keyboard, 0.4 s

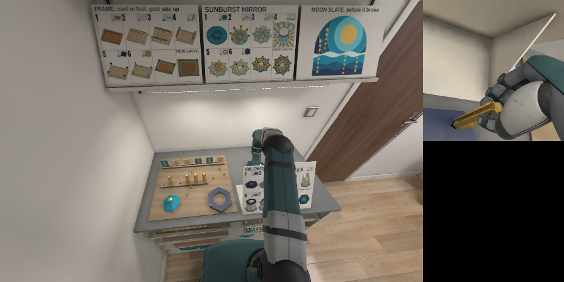R 295 769 566, 18 97 14, -37 20 -91, 4, tips 15 37 123, 24 57 124, 6 56 125. Base. Camera 1706, 0 68 74, 100 0 0

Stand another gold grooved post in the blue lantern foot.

> d1 f5 w1 x4
